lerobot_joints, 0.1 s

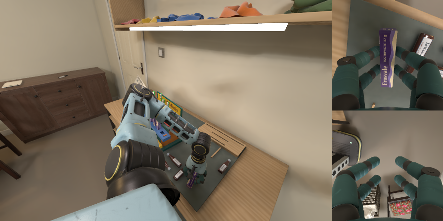R joints 21 115 -20 97 113 -89 72, 364 -527 316, 1 -2 -100, 28 -96 2, 24, tips 19 -20 131, 19 20 131, -19 20 131, -19 -20 131. L joints -40 96 9 130 77 -63 -7, 305 319 60, -5 -5 -100, -61 79 -1, 17, tips 18 16 130, 19 -17 131, -19 -17 130, -19 16 130. Torso joints 708. Base. Head 70 34. Camera 82 83 647, 28 78 -56, 94 -34 0
{"right_j1.pos": 20.7, "right_j2.pos": 115.1, "right_j3.pos": -19.8, "right_j4.pos": 97.2, "right_j5.pos": 112.7, "right_j6.pos": -89.0, "right_j7.pos": 72.4, "right_grip.pos": 21, "right_thumb_x.pos": 18.7, "right_thumb_y.pos": -20.0, "right_thumb_z.pos": 130.7, "right_index_x.pos": 18.6, "right_index_y.pos": 20.1, "right_index_z.pos": 131.2, "right_middle_x.pos": -18.6, "right_middle_y.pos": 19.9, "right_middle_z.pos": 130.9, "right_ring_x.pos": -18.6, "right_ring_y.pos": -20.3, "right_ring_z.pos": 130.6, "left_j1.pos": -40.0, "left_j2.pos": 96.4, "left_j3.pos": 8.8, "left_j4.pos": 130.2, "left_j5.pos": 77.0, "left_j6.pos": -63.2, "left_j7.pos": -7.3, "left_grip.pos": 15, "left_thumb_x.pos": 18.3, "left_thumb_y.pos": 16.4, "left_thumb_z.pos": 130.0, "left_index_x.pos": 18.6, "left_index_y.pos": -16.6, "left_index_z.pos": 130.6, "left_middle_x.pos": -18.6, "left_middle_y.pos": -17.2, "left_middle_z.pos": 130.4, "left_ring_x.pos": -18.6, "left_ring_y.pos": 15.8, "left_ring_z.pos": 130.2, "t1.pos": 708.3, "forward.pos": 0.0, "left.pos": 0.0, "turn_left.pos": 0.0, "pan.pos": 70.2, "tilt.pos": 34.1}

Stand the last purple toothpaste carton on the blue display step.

{"right_j1.pos": 20.8, "right_j2.pos": 115.1, "right_j3.pos": -19.8, "right_j4.pos": 97.2, "right_j5.pos": 112.7, "right_j6.pos": -89.0, "right_j7.pos": 72.4, "right_grip.pos": 22, "right_thumb_x.pos": 18.7, "right_thumb_y.pos": -20.0, "right_thumb_z.pos": 130.6, "right_index_x.pos": 18.6, "right_index_y.pos": 20.2, "right_index_z.pos": 131.1, "right_middle_x.pos": -18.6, "right_middle_y.pos": 19.9, "right_middle_z.pos": 130.9, "right_ring_x.pos": -18.6, "right_ring_y.pos": -20.9, "right_ring_z.pos": 130.6, "left_j1.pos": -35.2, "left_j2.pos": 83.6, "left_j3.pos": 10.6, "left_j4.pos": 126.8, "left_j5.pos": 80.5, "left_j6.pos": -74.4, "left_j7.pos": -8.1, "left_grip.pos": 2, "left_thumb_x.pos": 18.3, "left_thumb_y.pos": -6.4, "left_thumb_z.pos": 119.0, "left_index_x.pos": 18.6, "left_index_y.pos": 18.8, "left_index_z.pos": 109.1, "left_middle_x.pos": -18.6, "left_middle_y.pos": 17.2, "left_middle_z.pos": 109.9, "left_ring_x.pos": -18.6, "left_ring_y.pos": -18.4, "left_ring_z.pos": 108.9, "t1.pos": 708.3, "forward.pos": 0.0, "left.pos": 0.0, "turn_left.pos": 0.0, "pan.pos": 70.1, "tilt.pos": 34.1}
